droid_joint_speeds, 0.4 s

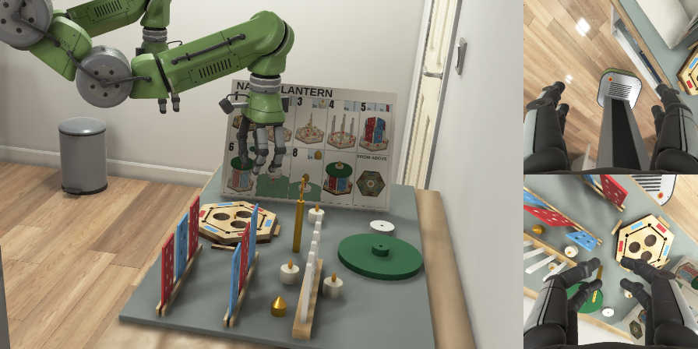R joints 13 -30 70 72 122 146 18, 418 -280 210, 0 0 -100, 0 100 0, 28, tips 18 -22 146, 18 22 146, -18 22 146, -18 -21 147. L joints -6 -55 80 85 125 141 -128, 346 169 222, 0 0 -100, 19 -98 0, 126, tips 18 74 147, 18 -74 147, -18 -74 147, -18 74 147. Torso joints 831. Base. Camera -135 -1316 657, 44 82 -37, 89 -45 7

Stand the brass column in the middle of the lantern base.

[0.00, 0.00, 0.00, 0.00, 0.00, 0.00, 0.00, 0.78, 0.000, 0.000, 0.000, 0.000, 0.000, 0.000, 0.000, 0.000, 0.000, 0.000, 0.000, 0.000, -0.01, 0.01, 0.00, -0.01, -0.01, 0.01, 0.02, 0.00, 0.000, 0.000, 0.000, 0.000, 0.000, 0.000, 0.000, 0.000, 0.000, 0.000, 0.000, 0.000, 0.000, 0.011, -0.026, 0.115]
